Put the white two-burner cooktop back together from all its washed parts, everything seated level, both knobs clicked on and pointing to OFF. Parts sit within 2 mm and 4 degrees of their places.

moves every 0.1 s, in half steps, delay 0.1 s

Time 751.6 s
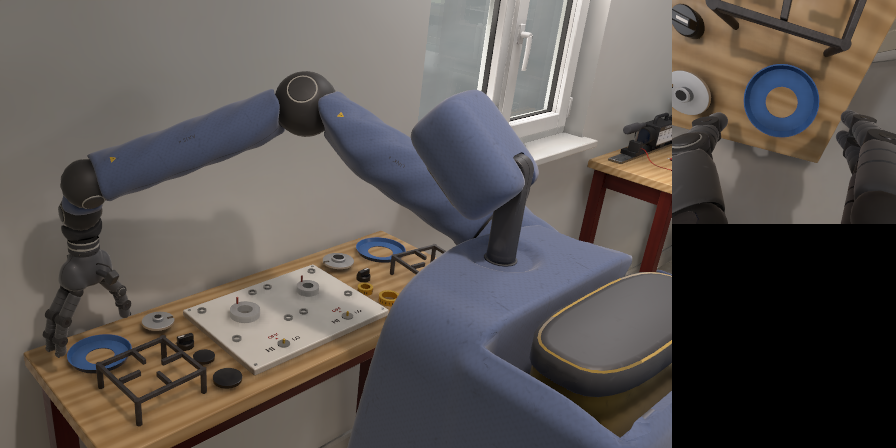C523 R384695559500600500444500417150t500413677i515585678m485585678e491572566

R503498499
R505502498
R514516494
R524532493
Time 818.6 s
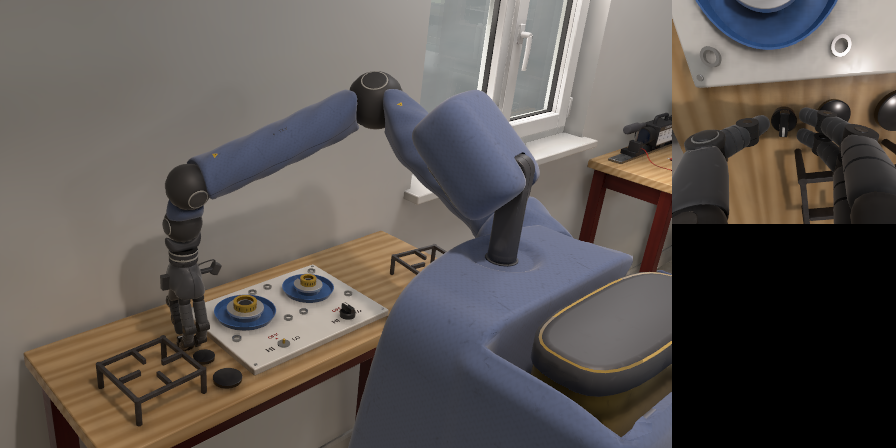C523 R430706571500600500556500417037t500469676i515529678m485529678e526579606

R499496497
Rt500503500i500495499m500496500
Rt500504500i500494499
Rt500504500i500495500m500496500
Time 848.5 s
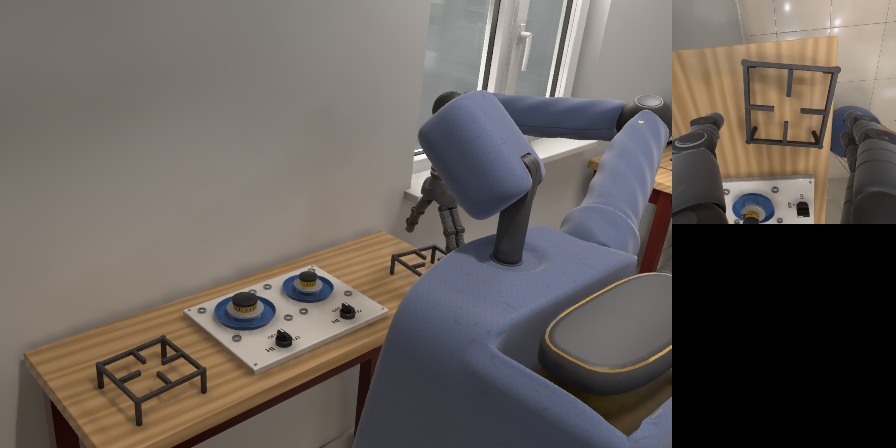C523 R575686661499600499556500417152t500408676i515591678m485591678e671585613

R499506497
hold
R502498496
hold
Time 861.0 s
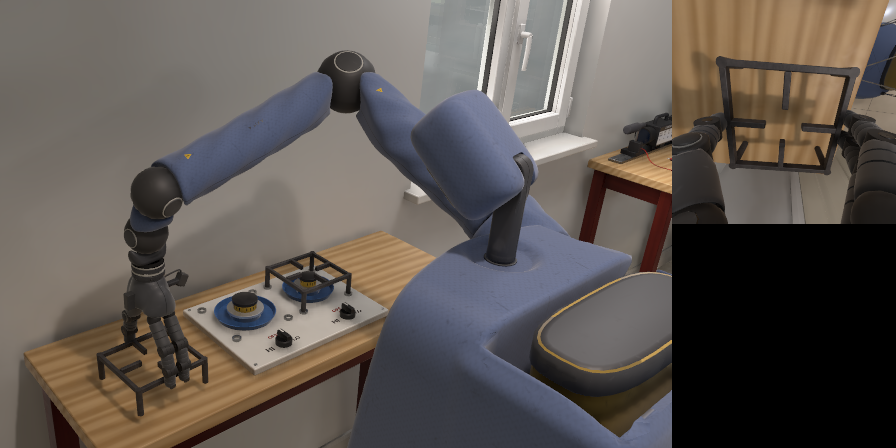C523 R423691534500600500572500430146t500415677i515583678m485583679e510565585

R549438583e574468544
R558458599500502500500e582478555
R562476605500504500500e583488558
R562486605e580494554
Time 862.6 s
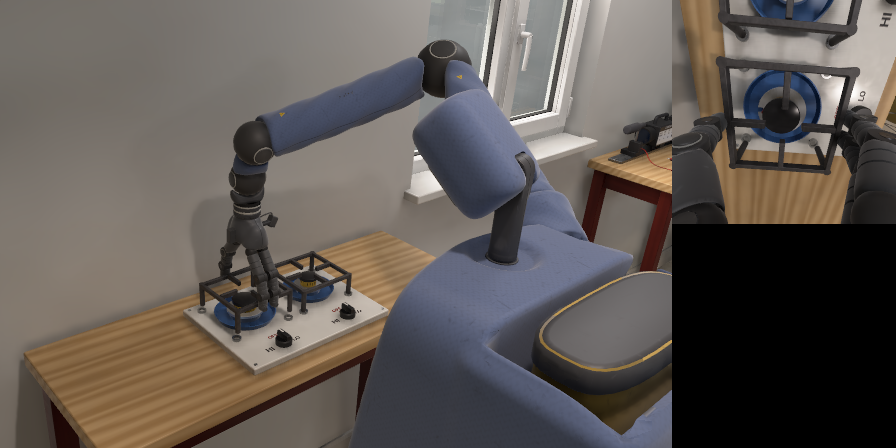C523 R460689598500600500568500426146t500415677i515583678m485583679e561562616

Re499504502
R499496497
hold
hold
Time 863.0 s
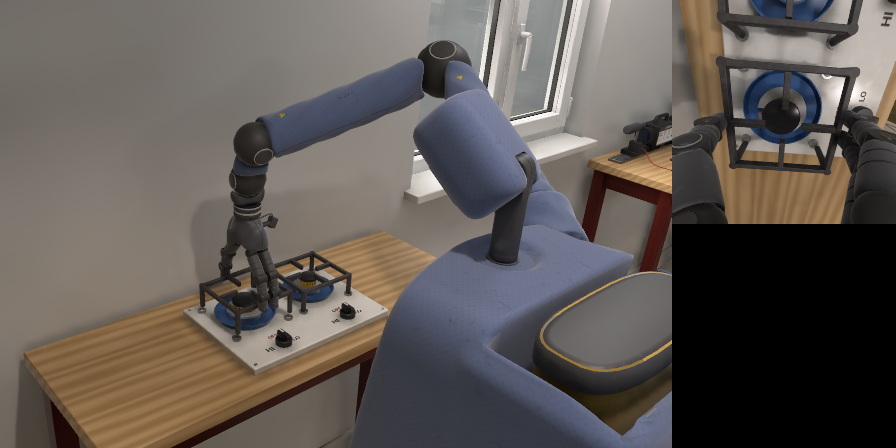C523 R460689598500600500568500426146t500415677i515583678m485583679e560563616

hold
R501492498499502502500
R500492500498502504500
R500494500498500504500
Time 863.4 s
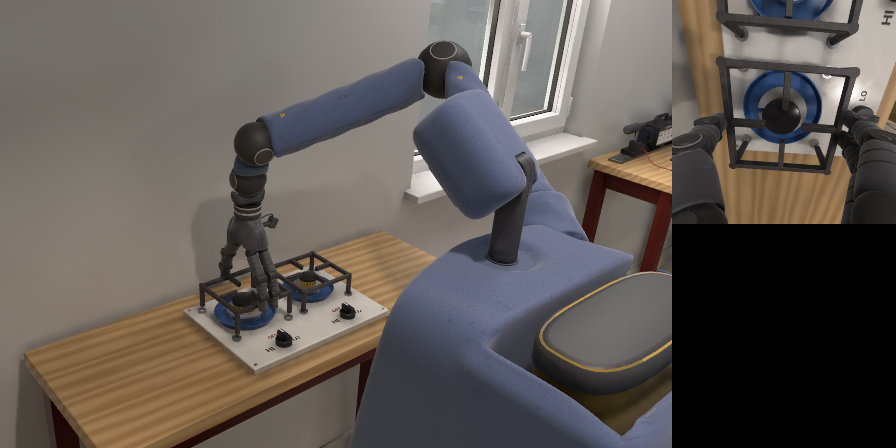C523 R460689598499600500567500426146t500415677i515583678m485583679e562563617

R498494499500500504500
hold
hold
hold
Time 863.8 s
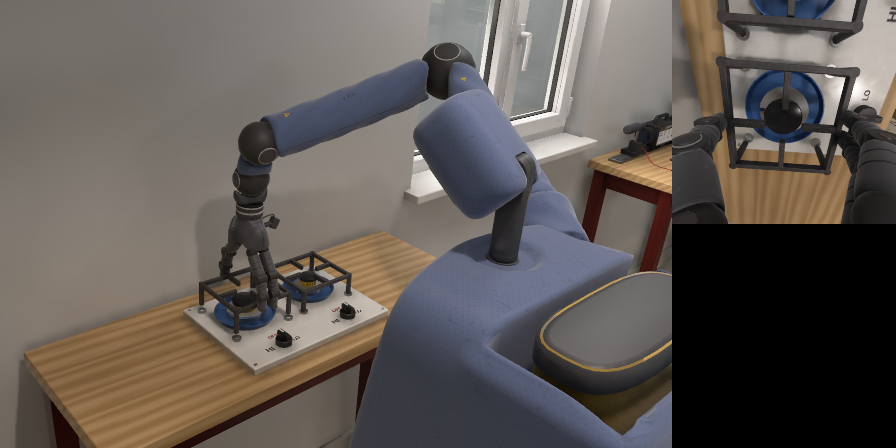C523 R460689598497600499567501426146t500415677i515583678m485583679e563564618

R501494498
hold
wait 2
R501502498
R501512498500498500500
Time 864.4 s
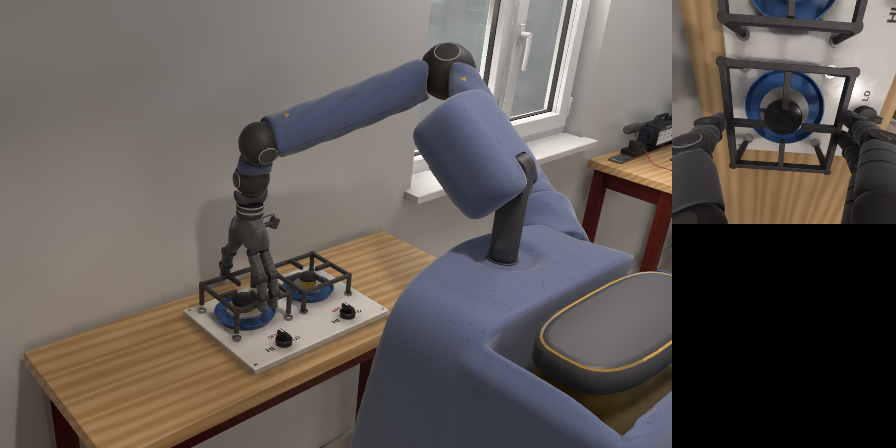C523 R460689599497600499567501426146t500415677i515583678m485583679e563564618

R501512498
R501506498
hold
R502498496
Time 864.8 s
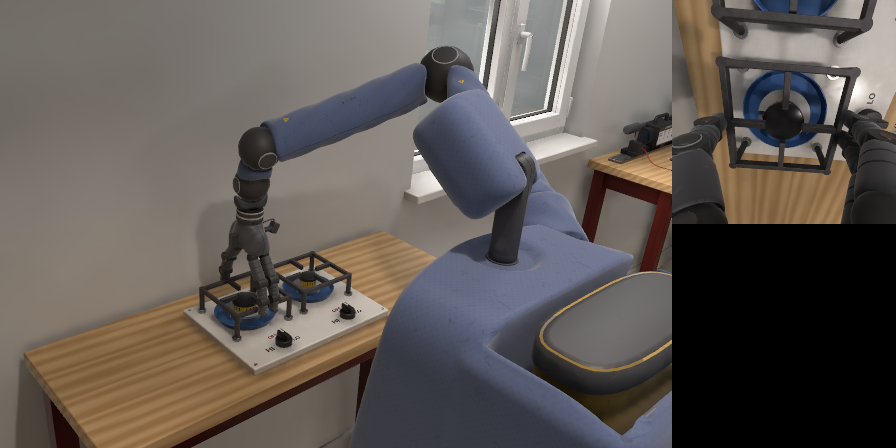C523 R460693599497600499568501426146t500415677i515584678m485583679e563566619

hold
R499494497
hold
hold
R499498497t500521504i500483504m500484504
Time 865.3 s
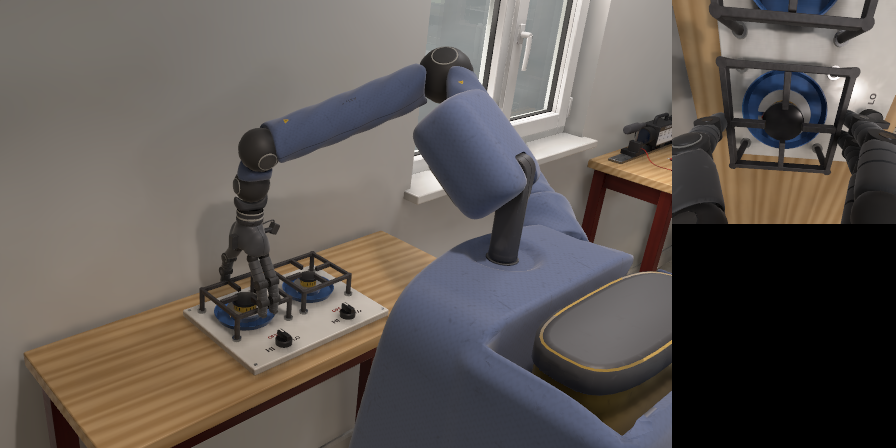C523 R460693599497600499568501426146t500415677i515584678m485583679e563566619

Rt500507502i500494502m500495502
R499498497t500499500i500501500m500501500
Rt500498500i500502500m500502500
R500496496t500497500i500503500m500503500
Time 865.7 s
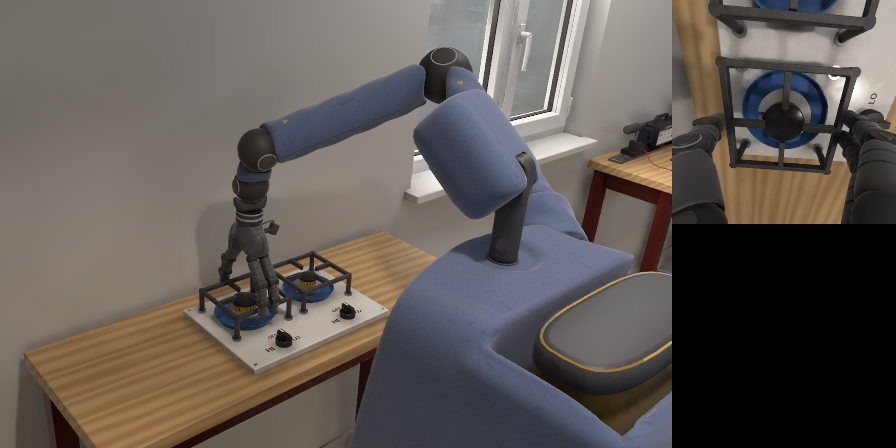C523 R460694599497600499568501426151t500412677i515586678m485586678e562566619

R500492496t500497500i500503500m500503500
R502476496t500496500i500503500m500503500e504486493
R503456499t500498500i500502500m500502500
R514430503
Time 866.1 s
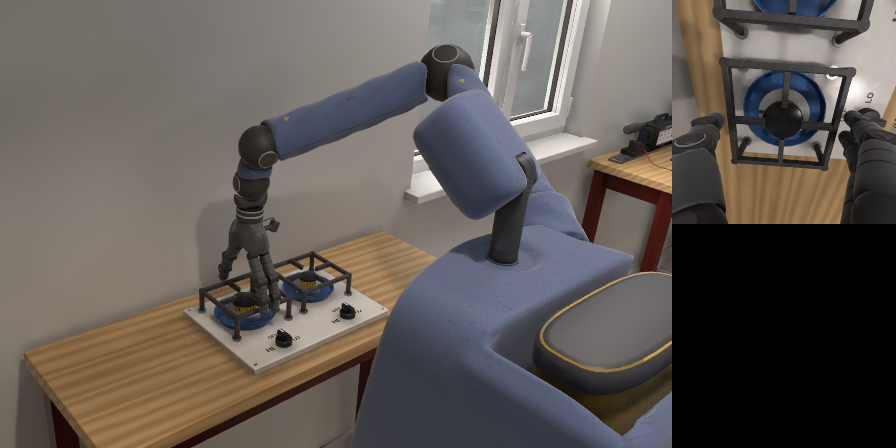C523 R460689599497600499568501426152t500408677i515590678m485590678e564563617

R535418512m500501500
R566422526501500498500e575462499
R589440536e591470503
R604460544500500496500e597484509
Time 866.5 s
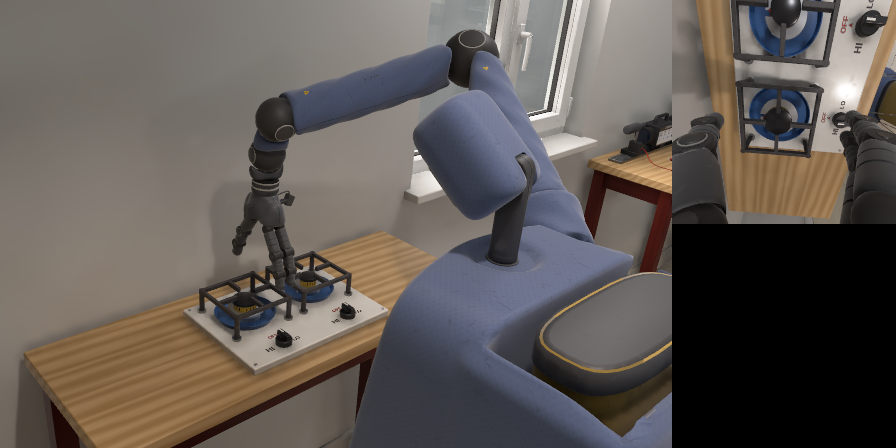C523 R473674604497600500568502426152t500408677i515590678m485591678e580555617

R609474547e603496512
R612484546500500496500e604502510
R612490544e603506507
R612492546502500496500e605512506
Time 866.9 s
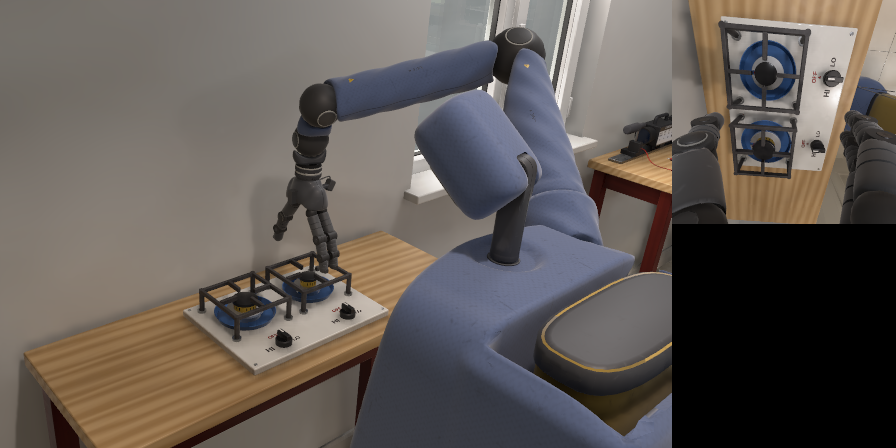C523 R494670613499600499568500426152t500408677i515590678m485591678e598554618

R613492547e609518504
R613492547e612522498
R615492548e609526495
R613490547e607528491
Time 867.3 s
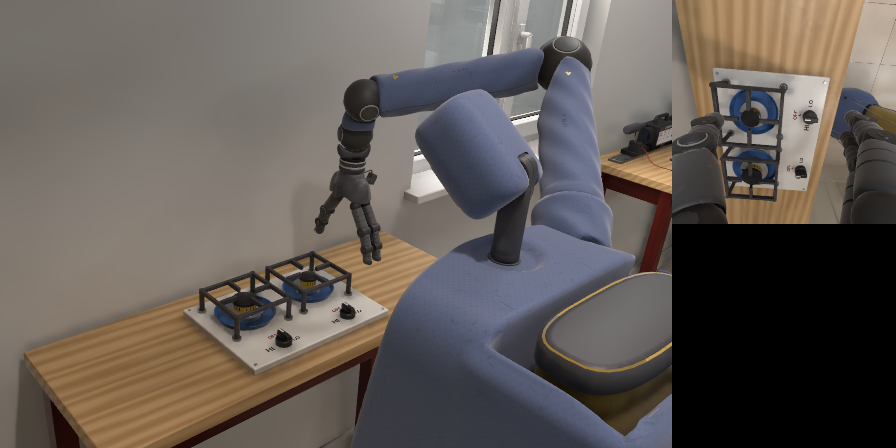C523 R519669624499600500568501427152t500408677i515590678m485591678e623557618

R612490546e606532488
R613490547e602538487
R611492548e597540484
R604492544e586540483
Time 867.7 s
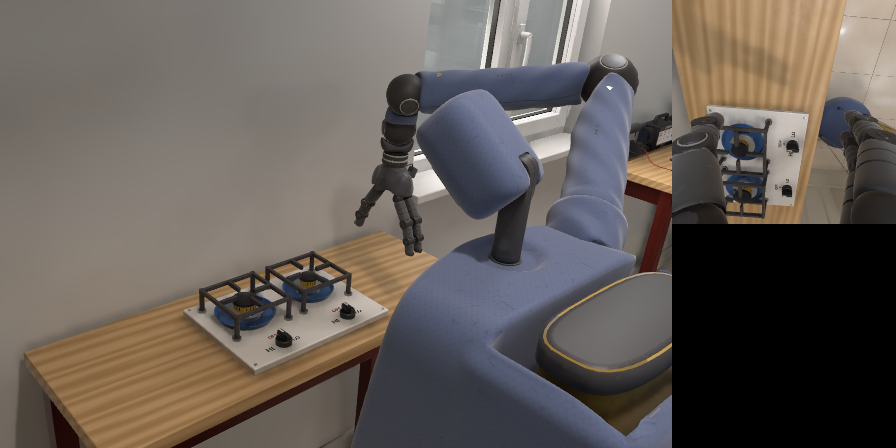C523 R544667634499600499568501427152t500408677i515590678m485591678e648564615

R591492537502502496500e573534482
R569492528e552518483
R549494519e531504485
R522496510e513500493
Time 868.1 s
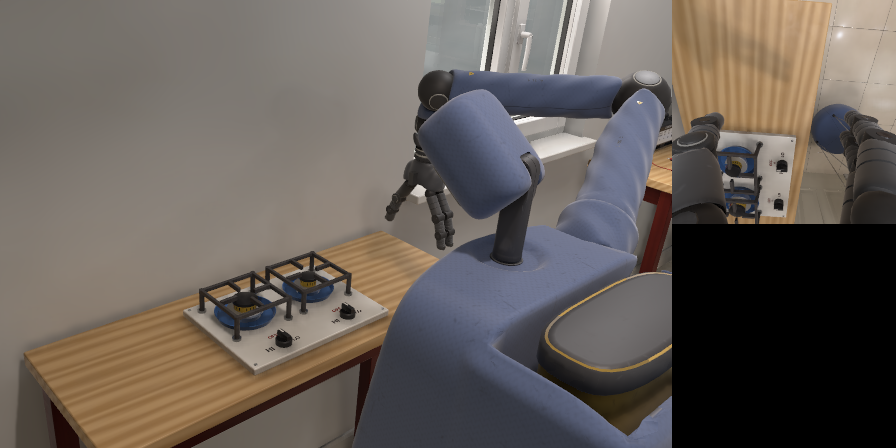C523 R563666642499600500567500426152t500408677i515590678m485591678e666571610

R506496501e503500499
hold
hold
hold
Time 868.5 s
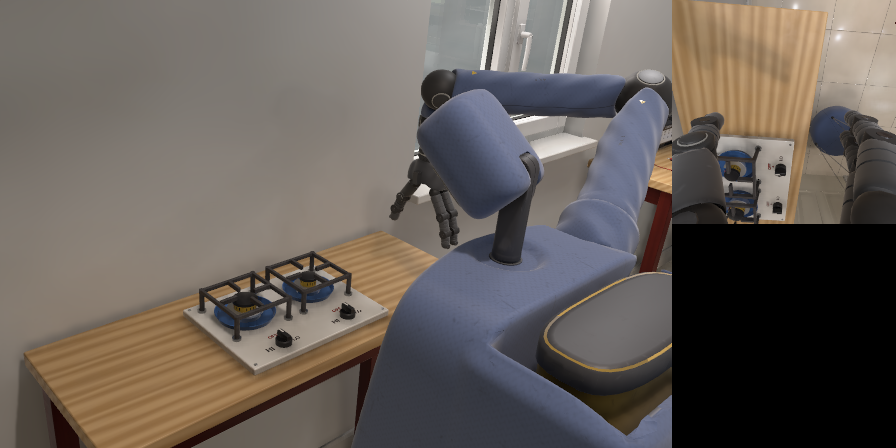C523 R564666642500600500567500426152t500408677i515590678m485591678e666570610

hold
hold
hold
hold
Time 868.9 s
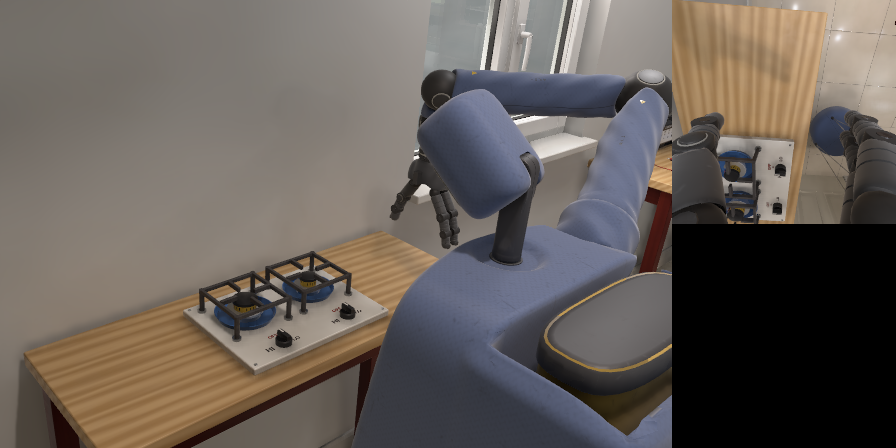C523 R564666642500600500567500426152t500408677i515590678m485591678e666570610

hold
hold
hold
hold
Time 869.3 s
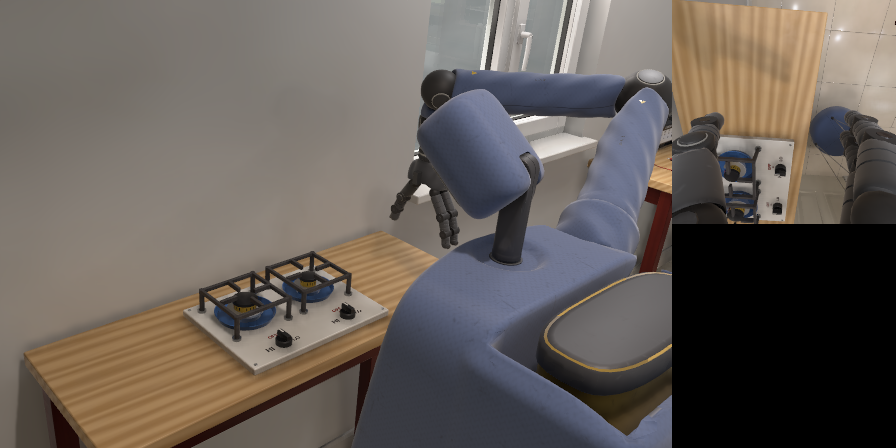C523 R564666642500600500567500426152t500408677i515590678m485591678e666570610

done
